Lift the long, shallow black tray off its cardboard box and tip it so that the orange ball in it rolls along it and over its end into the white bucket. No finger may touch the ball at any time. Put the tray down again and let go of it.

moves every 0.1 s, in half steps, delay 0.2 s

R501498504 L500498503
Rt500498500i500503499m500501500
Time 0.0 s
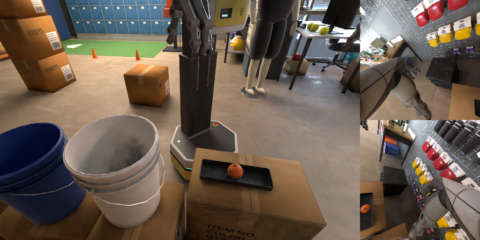C536 R503517349500600500554500416104t509490633i525612635m507613635r489613631e461414434 L626529369500600500446500584104t509510633i525388635m506387635r489387631e667471459

Rt499491496i500512494m500507496r500503498
Rt498481490i500519489m500515491r500512493 L501498504
Rt498477486i500525480m500521485r500520487
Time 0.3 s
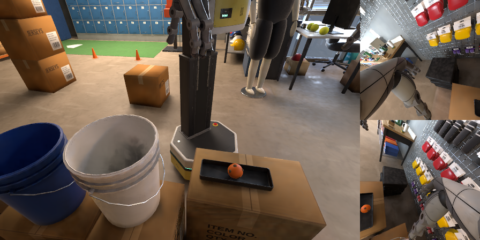C536 R503517349500600500554500416104t509488632i525614634m507613635r489613631e461414434 L626529369500600500446500584104t509510633i525388635m506387635r489387631e667471459

Rt498480486i500519483m500519484r500521485
Ri500510490r500518484
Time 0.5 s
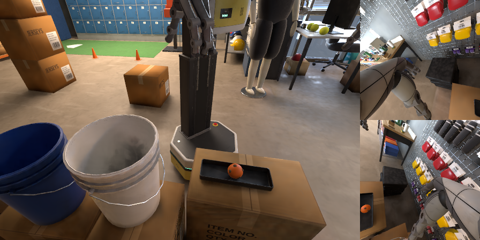C536 R503517349500600500554500416104t507476627i525626628m507623629r489621627e461414434 L626529369500600500446500584104t509510633i525388635m506387635r489387631e667471459

Ri500505494m500509491r500510490
Ri500502497r500506494
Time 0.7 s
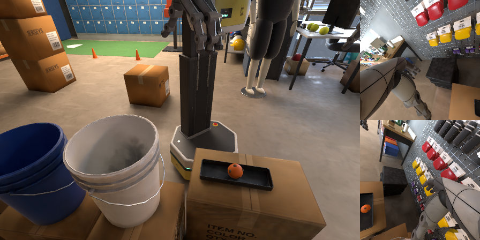C536 R503517349500600500554500416104t506464617i525640615m507636618r489635617e461414434 L626529369500600500446500584104t509510633i525388635m506387635r489387631e667471459

Ri500499500m500501499r500500501
R497508506t500502501i500495505m500495506r500495505
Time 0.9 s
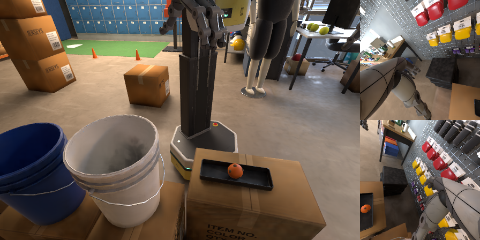C536 R503517349500600500554500416104t506461615i525641614m507639615r488641610e461414434 L626529369500600500446500584104t509510633i525388635m506387635r489387631e667471459

R493524507500502500500t501506504i500494506m500491509
R488546508499506499500t501507507i500495505m500495505r500494505
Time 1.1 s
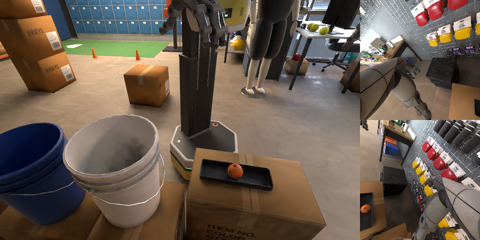C536 R503517349500600500554500416104t506461615i525641613m507641613r489642610e460414434 L626529369500600500446500584104t509510633i525388635m506387635r489387631e667471459

R485566511499508499500t501505503i500495505m500495504r500495505
R485586514500510500500t500503503i500496504r500496504
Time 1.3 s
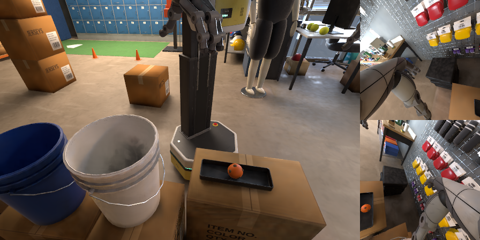C536 R503520349500600500554500416104t506463616i525638617m507637618r489638613e458416433 L626529369500600500446500584104t509510633i525388635m506387635r489387631e667471459

R488598517500512500500t500503502i500499500m500499500
R495604518500514497500t499507506i500497501m500499501
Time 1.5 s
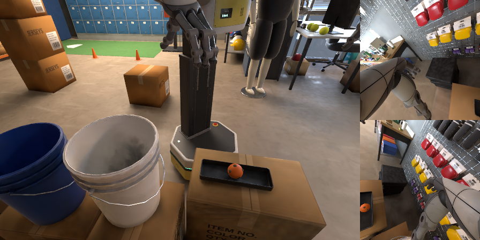C536 R501529350501600500551499414104t506468620i525634620m507634621r489635617e446427429 L626529369500600500446500584104t509510633i525388635m506387635r489387631e667471459

R502606520500514497500t500500501i500499501
R508608520499514499500i500499501
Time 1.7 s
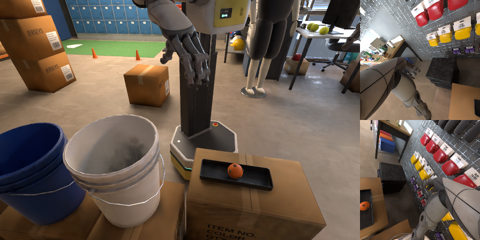C536 R500540352502600500546500411104t506470622i525633621m507633621r489633618e437440425 L625529369500600500446500584104t509510633i525388635m506387635r489387631e667471459

R515606522499516499500
R522604521500516497500
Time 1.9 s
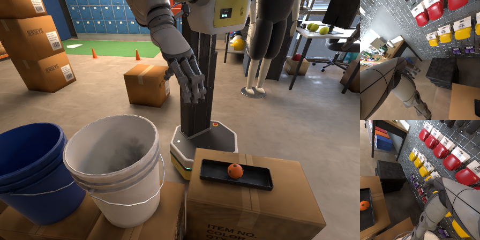C536 R500549353503600501543499410104t507472625i525632621m507632622r489633618e434446423 L625529369500600500446500584104t509510633i525388635m506387635r489387631e667471459

R529602519501516499500
R538600520500518500500
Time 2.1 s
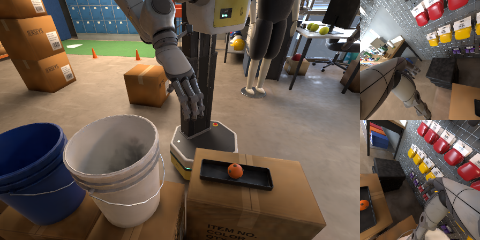C536 R502563355504600500536499407104t506469623i525632622m507632622r489633618e429464417 L626529369500600500446500584104t509510633i525388635m506387635r489387631e667471459

R546596520499518499500
R554592520500518497500
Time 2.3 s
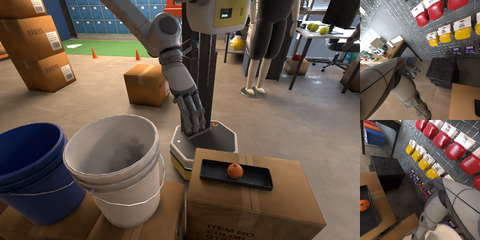C536 R506574357504600501530499405104t506469623i525632622m507632622r489633618e428480413 L626529369500600500446500584104t509510633i525388635m506387635r489387631e667471459

R560588521500518497500
R567584519499518499500
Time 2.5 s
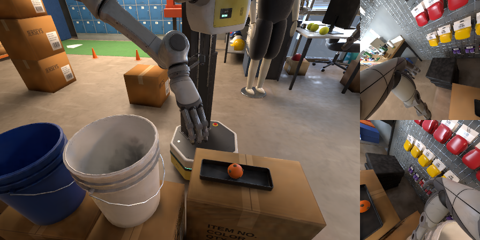C536 R509582358505600500525499403104t506469623i525632622m507632622r489633618e428488412 L626529369500600500446500584104t509510633i525388635m506387635r489387631e667471459

R570582519499518499500
R574580521500518497500
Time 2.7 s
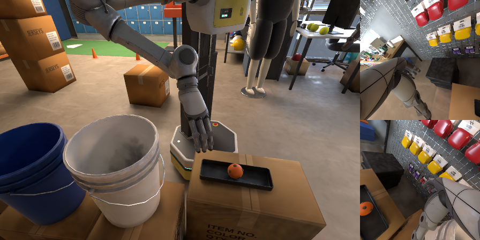C536 R517593360506600500517499401104t506469623i525632622m507632622r489633618e433511410 L626529369500600500446500584104t509510633i525388635m506387635r489387631e667471459

R576576520500520497500
R576576520499520499500
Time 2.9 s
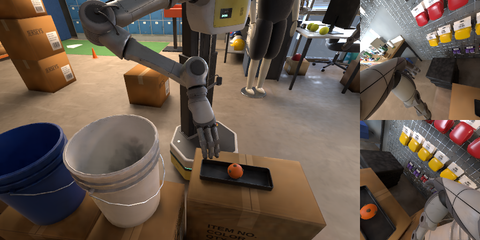C536 R525602362507600500510499401104t506469623i525632622m507632622r489633618e439525410 L626529369500600500446500584104t509510633i525388635m506387635r489387631e667471459

R577576521499520499500e583604504
R573576522500520497500e585594509
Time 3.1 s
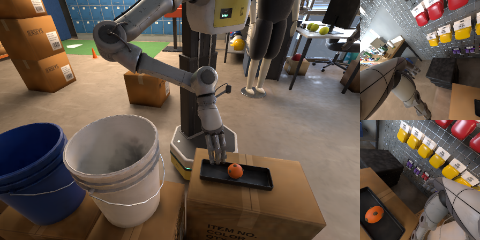C536 R533611364508600500503500400104t506469623i525632622m507632622r489633618e447538410 L626529369500600500446500584104t509510633i525388635m506387635r489387631e667471459

R570576522500520497500e586588516
R560572521500520497500e578576523
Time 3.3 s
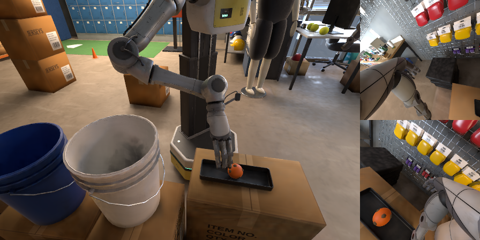C536 R539617365508600499497500400104t506469623i525632622m507632622r489633618e451543410 L626529369500600500446500584104t509510633i525388635m506387635r489387631e667471459

R549564520497518497500e567560522
R533550515497514497500
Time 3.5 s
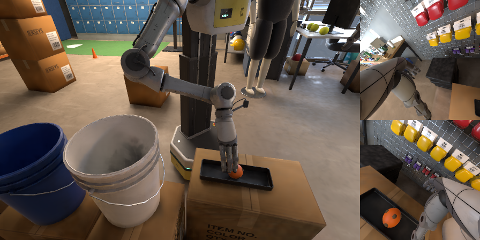C536 R546625367509600499490500400104t506469623i525632622m507632622r489633618e460552412 L626529369500600500446500584104t509510633i525388635m506387635r489387631e667471459

R521536511499510499500
R510520507
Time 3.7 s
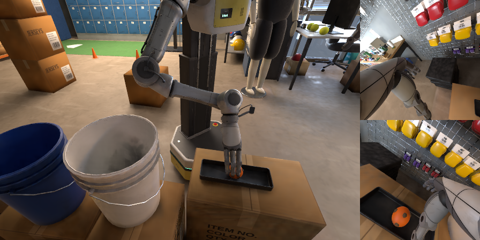C536 R552632369510599498483500401104t506469623i525632622m507632622r489633618e467559414 L626529369500600500446500584104t509510633i525388635m506387635r489387631e667471459

R504508504
hold
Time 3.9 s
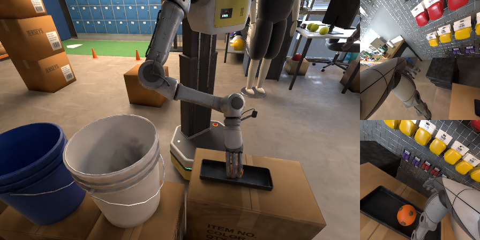C536 R555637370511599498479500402104t506469623i525632622m507632622r489633618e471563417 L626529369500600500446500584104t509510633i525388635m506387635r489387631e667471459

hold
hold
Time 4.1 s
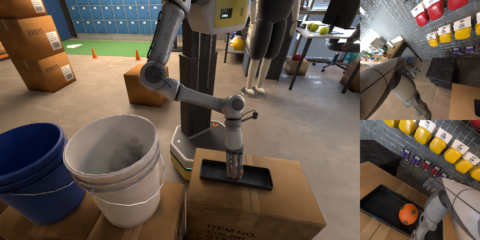C536 R555638370511599498479500402104t506469623i525632622m507632622r489633618e472563417 L626529369500600500446500584104t509510633i525388635m506387635r489387631e667471459

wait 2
R500496503
hold
R500496503
hold
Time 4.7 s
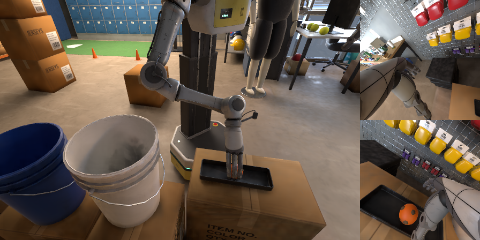C536 R555638370511599497479500402104t506469623i525632622m507632622r489633618e471563417 L626529369500600500446500584104t509510633i525388635m506387635r489387631e667471459

hold
R500512503t500502502i500499502m500498502r500497502
R498528504t501507503i500495504m500494504r500493505
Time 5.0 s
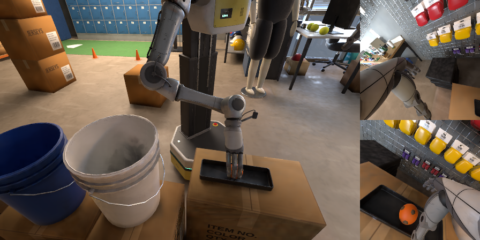C536 R555637370511599497479500402104t506469623i525632622m507632622r489633618e471563417 L626529369500600500446500584104t509510633i525388635m506387635r489387631e667471459

R500548506t501510504i500492507m500491507r500491507
R500558506t501511504i500489507m500490507r500490507e522516512
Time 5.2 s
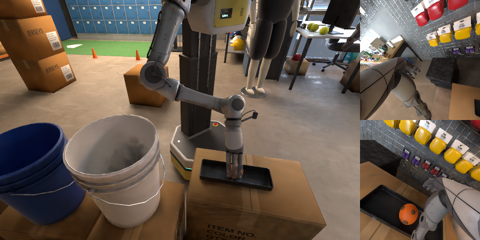C536 R555639370511599498479500402104t506470624i525631623m507631624r489631619e472564418 L626529369500600500446500584104t509510633i525388635m506387635r489387631e667471459

R498558504i500491506m500490507r500495504e522514509
R499548501i500493504m500495503r500494503e521512508
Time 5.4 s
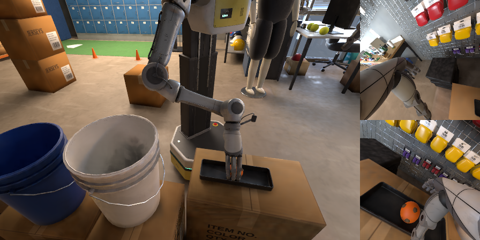C536 R555643370511599498479500402104t507475625i525627626m507627627r489627623e473565419 L626529369500600500446500584104t509510633i525388635m506387635r489387631e667471459

R500534503i500496503m500497502r500496502
R500520503t500503501i500497501
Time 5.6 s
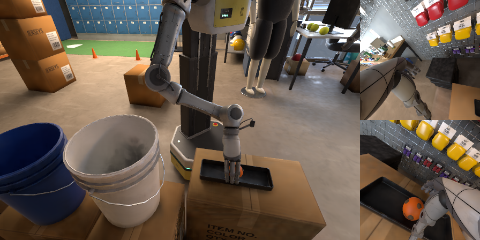C536 R555651371511599498479500402104t508483630i525620631m507619632r489621627e476567420 L626529369500600500446500584104t509510633i525388635m506387635r489387631e667471459

R499510501t499498499i500496501m500497501
Rt499509502i500493502m500495501
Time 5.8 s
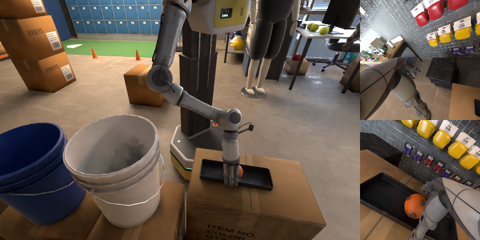C536 R555655371511599498479500402104t508483629i525618633m507618633r489618628e477568421 L626529369500600500446500584104t509510633i525388635m506387635r489387631e667471459

Rt500502501i500501500m500500499
Rt500504501i500501500m500500499
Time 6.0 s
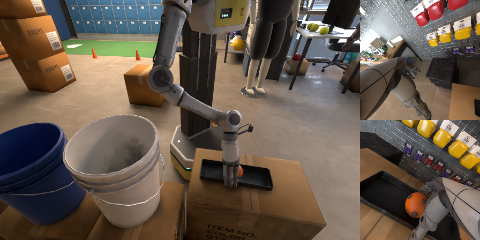C536 R555656371511599498479500402104t508483629i525615633m507616633r489618629e477568421 L626529369500600500446500584104t509510633i525388635m506387635r489387631e667471459

Rt500497500m500501501r500499501
Rt500501502i500497502m500497503r500496502
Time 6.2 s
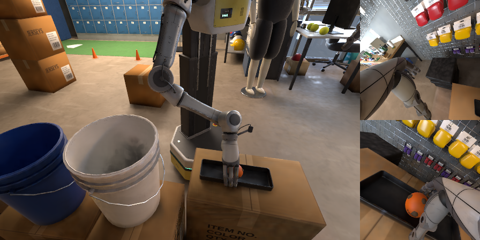C536 R555656371511599497479500402104t509488631i525614634m507615633r489618629e477568421 L626529369500600500446500584104t509510633i525388635m506387635r489387631e667471459

Rt500502502i500496502m500497502r500495502
Rt501505502i500496502m500494501r500495502
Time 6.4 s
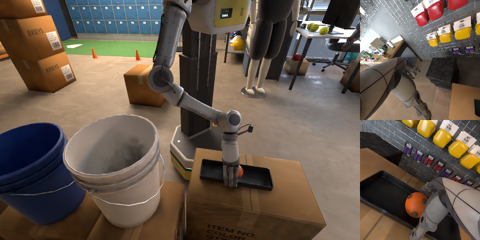C536 R555656371511599497479500402104t508486631i525614634m507615634r489616630e477568421 L626529369500600500446500584104t509510633i525388635m506387635r489387631e667471459

Rt501506502i500496501m500494500r500496501
Ri500496500m500495500r500495500
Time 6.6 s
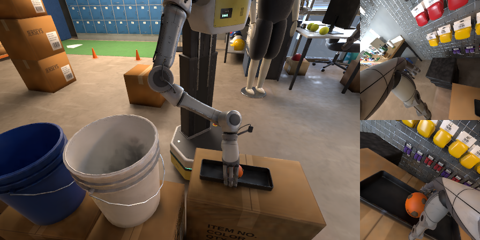C536 R555656371511599497479500402104t509488632i525612635m507613635r489613631e477568421 L626529369500600500446500584104t509510633i525388635m506387635r489387631e667471459

Rt500498500i500498500m500495500r500495500
Ri500504499m500495500r500495500
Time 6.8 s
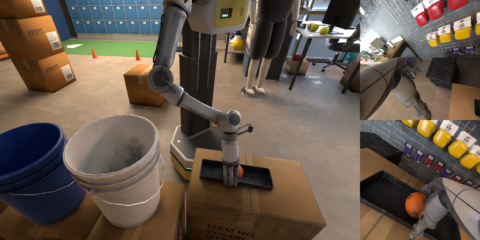C536 R555656371511599497479500402102t509490633i525609636m506608635r489611631e477568421 L626529369500600500446500584104t509510633i525388635m506387635r489387631e667471459

Rm500495500r500495500
Rm500499500r500495500
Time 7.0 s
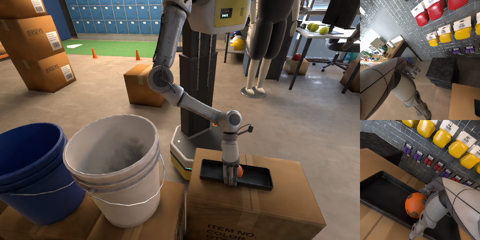C536 R555656371511599497479500402102t509488632i525607636m506606635r489607631e477568421 L626529369500600500446500584104t509510633i525388635m506387635r489387631e667471459

Rt500516504i500494502m500496501r500498500
Rt501532505i499485504m500492500r500496501
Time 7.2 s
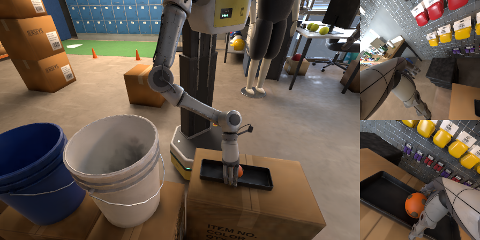C536 R555656371511599497479500402104t508488632i525611635m506604635r489605631e477568421 L626529369500600500446500584104t509510633i525388635m506387635r489387631e667471459

Rt501543504i499479504m500488500r500494501
Rt500540503m500486499
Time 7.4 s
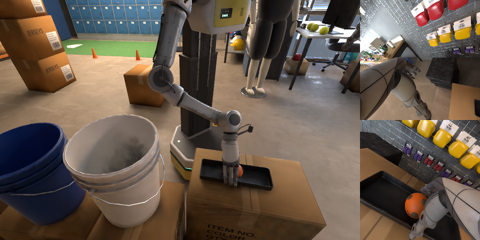C536 R555656371511599498479500402098t509491633i524607637m506605636r489605631e477568421 L626529369500600500446500584104t509510633i525388635m506387635r489387631e667471459

Rt500539502
Rt500539502
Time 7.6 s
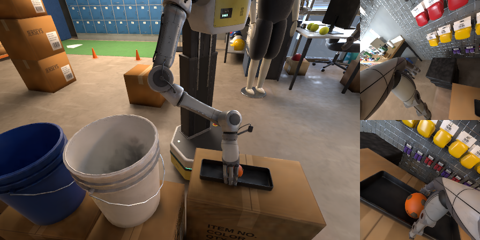C536 R555656371511599498479500402097t509492634i525606637m507605636r489605631e477568421 L626529369500600500446500584104t509510633i525388635m506387635r489387631e667471459

Rt500539502m500486499
Rt500538502
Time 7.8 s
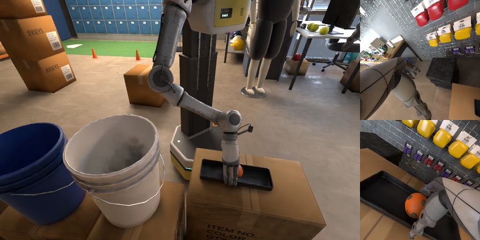C536 R555656371511599498479500402096t509493634i525606637m507605635r489605631e477568421 L626529369500600500446500584104t509510633i525388635m506387635r489387631e667471459

Rt500538502i499482502
R500488503499500493500t500538502
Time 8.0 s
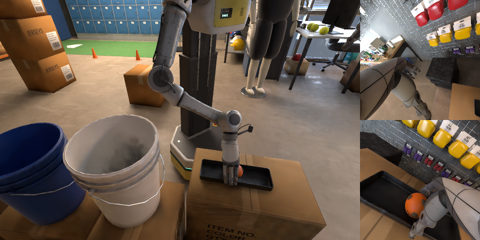C536 R555656371511599497479500402096t509493634i525606637m507605635r489605631e477568421 L626529369500600500446500584104t509510633i525388635m506387635r489387631e667471459

R499472501496500484500t499538502
R499454501495500483500t499538502
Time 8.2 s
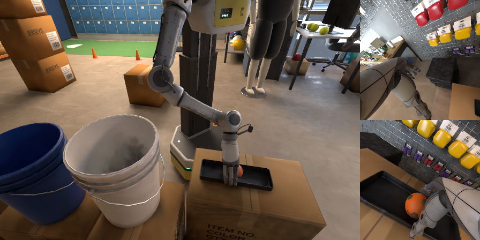C536 R555656371511599497479500402096t509493634i525606637m507605635r489605631e477568421 L626529369500600500446500584104t509510633i525388635m506387635r489387631e667471459

R497440503495500486500t499538502e465482495
R498440504496500490500t499538502r500492501e472480491
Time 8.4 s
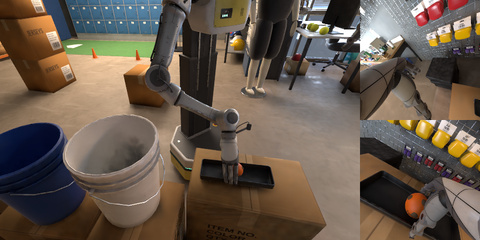C536 R555651371519598496479500402096t509493634i525605637m507605635r489605631e472567422 L626529369500600500446500584104t509510633i525388635m506387635r489387631e667471459

R500446500499500493500t499537502m500486500e479484489
R500464500t499537502e490490493
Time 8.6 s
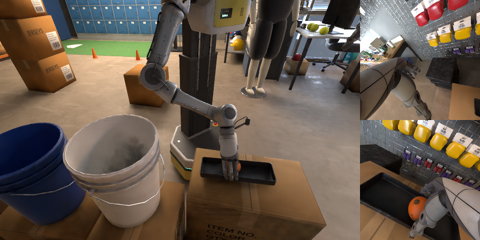C536 R554645371523597494479499402094t509494634i524604637m507604635r489605631e468564421 L626529369500600500446500584104t509510633i525388635m506387635r489387631e667471459

Rt498537502i499485503e497496494
R500494503t498537502
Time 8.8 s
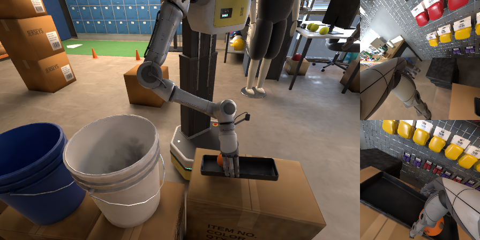C536 R555641371524597494479499402095t509493634i524604637m507604635r489604632e467564421 L626529369500600500446500584104t509510633i525388635m506387635r489387631e667471459

Rt498537502r500493500
Rt498538502
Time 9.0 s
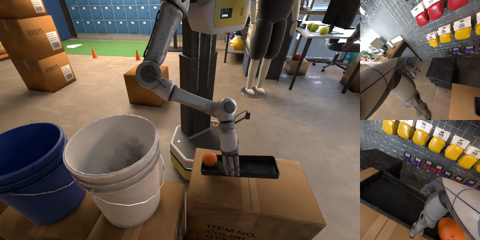C536 R555641371525597494479500402095t509493634i524605637m507604636r489604632e466563421 L626529369500600500446500584104t509510633i525388635m506387635r489387631e667471459

R501486499t498538502
R503472494t498538502
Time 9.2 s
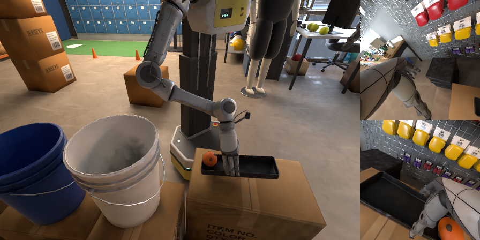C536 R555641371525597494479500402095t509493634i524605637m507604636r489604632e466563421 L626529369500600500446500584104t509510633i525388635m506387635r489387631e667471459

R502450490499502499500t498538502r500493501
R499430484499504496500t498538502e487476480
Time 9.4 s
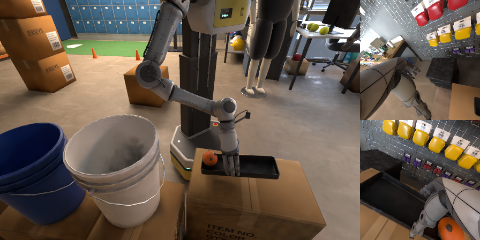C536 R555639370525597494479500402095t509493634i524605637m507604636r489604631e466563421 L626529369500600500446500584104t509510633i525388635m506387635r489387631e667471459

R494412479499504496500t497538502e478466474
R488398473499504493500t497538502e471458469
